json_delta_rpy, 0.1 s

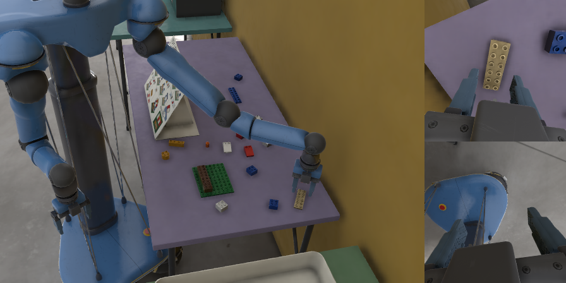R 229 -230 780, 0 0 -100, 0 -100 0, 94. L 649 465 812, 0 -1 -100, -86 -51 0, 49. Base. Camera 1223 -549 1969, -55 53 -65, 66 75 4

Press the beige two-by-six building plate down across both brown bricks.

{}
